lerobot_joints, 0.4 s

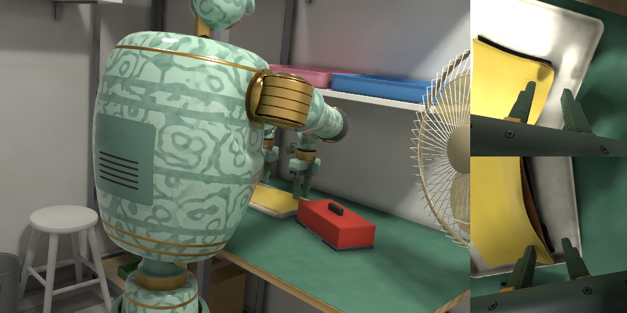R joints 85 0 -95 43 -123 90 -63, 603 -31 49, 0 1 -100, 99 -16 0, 38. L joints 77 10 -67 42 93 -102 -39, 637 150 49, 0 -1 -100, 99 -16 1, 38. Torso joints 280. Base. Camera -811 -770 519, 79 57 -22, 60 -80 8
{"right_j1.pos": 85.5, "right_j2.pos": -0.4, "right_j3.pos": -94.8, "right_j4.pos": 43.1, "right_j5.pos": -122.8, "right_j6.pos": 90.2, "right_j7.pos": -62.7, "right_grip.pos": 34, "left_j1.pos": 76.8, "left_j2.pos": 9.8, "left_j3.pos": -67.2, "left_j4.pos": 42.3, "left_j5.pos": 93.4, "left_j6.pos": -101.9, "left_j7.pos": -38.6, "left_grip.pos": 34, "t1.pos": 279.5, "forward.pos": 0.0, "left.pos": 0.0, "turn_left.pos": 0.0}

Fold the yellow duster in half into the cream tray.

{"right_j1.pos": 88.4, "right_j2.pos": 3.2, "right_j3.pos": -94.9, "right_j4.pos": 51.8, "right_j5.pos": -123.0, "right_j6.pos": 92.6, "right_j7.pos": -58.9, "right_grip.pos": 63, "left_j1.pos": 77.4, "left_j2.pos": 13.7, "left_j3.pos": -66.6, "left_j4.pos": 51.1, "left_j5.pos": 97.1, "left_j6.pos": -107.8, "left_j7.pos": -31.8, "left_grip.pos": 63, "t1.pos": 279.6, "forward.pos": 0.0, "left.pos": 0.0, "turn_left.pos": 0.0}
